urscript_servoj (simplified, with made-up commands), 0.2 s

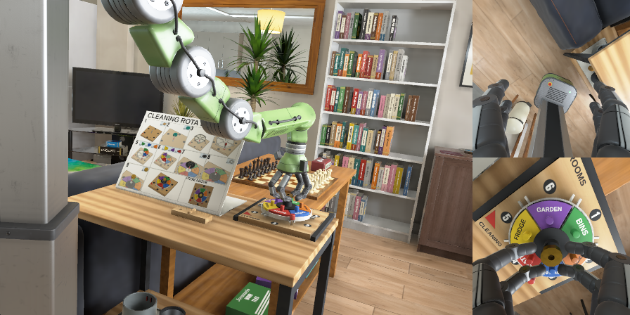R joints 48 39 5 52 141 118 154, 455 -608 66, 0 0 -100, 48 -88 0, 38, tips 18 -27 131, 18 26 131, -18 17 130, -18 -16 130. L joints 4 -40 87 70 110 159 -142, 409 221 190, 0 1 -100, 37 -93 0, 126, tips 18 74 147, 18 -74 147, -18 -74 147, -18 74 147. Torso joints 767. Base. Camera -671 -316 422, 97 -10 -20, -9 -99 9
right: servoj([0.8322, 0.6755, 0.0825, 0.9098, 2.4554, 2.0519, 2.6950])
right: rq_move(179)
right: set_thumb([0.018, -0.027, 0.131])
right: set_index([0.018, 0.026, 0.131])
right: set_middle([-0.018, 0.017, 0.130])
right: set_ring([-0.018, -0.016, 0.130])
left: servoj([0.0720, -0.7021, 1.5191, 1.2237, 1.9255, 2.7697, -2.4763])
left: rq_move(0)
left: set_thumb([0.018, 0.074, 0.147])
left: set_index([0.018, -0.074, 0.147])
left: set_middle([-0.018, -0.074, 0.147])
left: set_ring([-0.018, 0.074, 0.147])
set_torso([0.767])
set_base([0.000, 0.000, 0.0000])

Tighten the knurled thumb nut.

right: servoj([0.8234, 0.6767, 0.0962, 0.8899, 2.4586, 2.0415, 2.4448])
right: rq_move(186)
right: set_thumb([0.018, -0.024, 0.131])
right: set_index([0.018, 0.025, 0.130])
right: set_middle([-0.018, 0.024, 0.131])
right: set_ring([-0.018, -0.023, 0.131])
left: servoj([0.0718, -0.7029, 1.5194, 1.2244, 1.9253, 2.7698, -2.4762])
set_base([0.000, 0.000, -0.0001])
